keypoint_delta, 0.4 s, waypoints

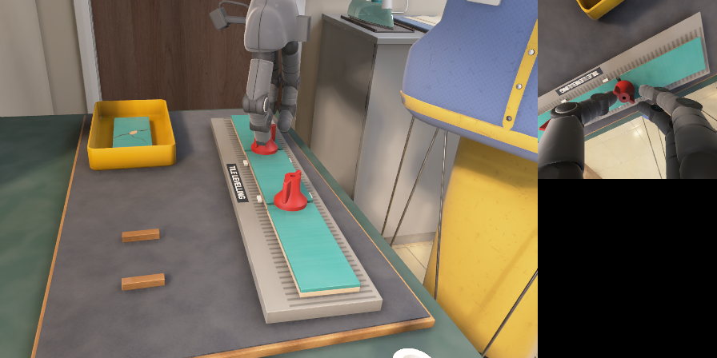R 13 242 645, 2 100 1, 30 -1 95, 34, tips 0 -28 176, 15 28 178, -15 28 178. Camera 318, 2 46 89, 100 -5 0

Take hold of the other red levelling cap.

R491499503498499496501500504t500498501i500497500m500497500
